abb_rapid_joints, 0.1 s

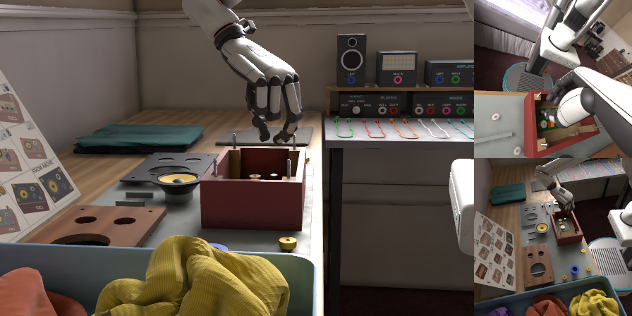R joints 11 34 84 -38 123 149, 523 -99 133, -2 -4 -100, -92 38 1, 19, tips 21 46 176, 34 87 178, 9 87 178, -14 56 92, -30 55 84. Torso joints 450. Base. Camera 257 999 347, 29 -93 -23, -96 -29 -2
MoveAbsJ [11.2,34.1,84.0,-38.0,122.8,148.7], vmax, fine, tool0;
g_MoveTo 19.4;
Set_thumb [21.1,46.4,176.2];
Set_index [33.8,87.2,177.9];
Set_middle [8.8,87.1,177.6];
Set_ring [-13.8,55.7,91.5];
Set_little [-30.0,55.3,83.9];
Set_torso [450.2];
Set_base [0.0,0.0,0.0];

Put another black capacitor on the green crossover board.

MoveAbsJ [9.9,34.9,79.8,-49.1,130.1,133.2], vmax, fine, tool0;
g_MoveTo 20.1;
Set_thumb [21.3,46.2,176.3];
Set_index [34.2,88.1,178.4];
Set_middle [8.8,86.8,177.7];
Set_ring [-13.8,55.8,92.4];
Set_little [-30.0,55.5,84.6];
Set_base [-0.1,-0.3,0.0];
